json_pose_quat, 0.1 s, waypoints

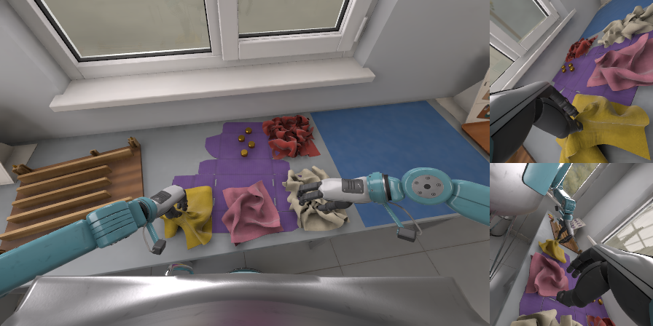R 308 -175 949, 8 30 -95, 23 92 31, 40, tips 15 19 125, 21 74 125, 4 74 125. L 327 188 866, 6 -3 -100, -91 42 -7, 3, tips 15 -32 125, 21 -50 126, 2 -50 125. Base. Head 0 56. Camera 115 0 1427, 56 0 -83, 0 -100 0
{"right": {"position": [0.308, -0.175, 0.949], "rotation": [0.019, 0.121, 0.980, 0.158], "gripper": 0.040, "thumb": [0.015, 0.019, 0.125], "index": [0.021, 0.074, 0.125], "middle": [0.004, 0.074, 0.125]}, "left": {"position": [0.327, 0.188, 0.866], "rotation": [0.019, -0.539, 0.841, -0.028], "gripper": 0.003, "thumb": [0.015, -0.032, 0.125], "index": [0.021, -0.050, 0.126], "middle": [0.002, -0.050, 0.125]}, "base": [0.000, 0.000, 0.000], "head": [0.000, 0.981]}

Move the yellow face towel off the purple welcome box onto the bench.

{"right": {"position": [0.308, -0.175, 0.950], "index": [0.021, 0.075, 0.125]}, "left": {"position": [0.351, 0.194, 0.904], "rotation": [0.010, -0.538, 0.843, -0.016], "gripper": 0.000, "thumb": [0.020, -0.071, 0.107], "index": [0.018, -0.025, 0.112], "middle": [0.006, -0.038, 0.118]}, "head": [0.006, 0.978]}
